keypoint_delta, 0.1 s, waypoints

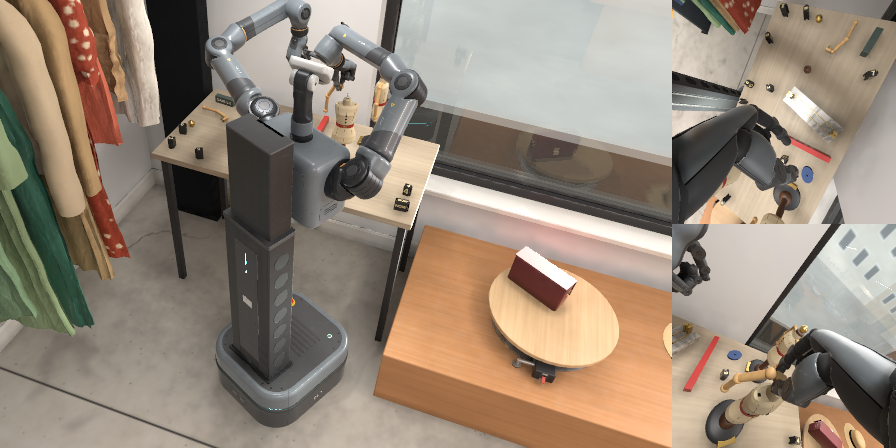R 102 1055 1857, 7 99 8, 58 -10 81, 2, tips 19 34 123, 25 59 124, 6 45 64, -14 43 57. L -36 1097 2081, 48 77 41, 53 -63 56, 18, tips 17 -22 124, 26 -70 125, 6 -44 74, -13 -40 66. Base. Camera 1428, 5 68 73, 100 -8 0

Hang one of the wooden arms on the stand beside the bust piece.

R469529509549495486537495482t506530486i498472486m500500500r500500500 L474524538473521497449515503t500500500i500499500m500500500r500500499 B500500500
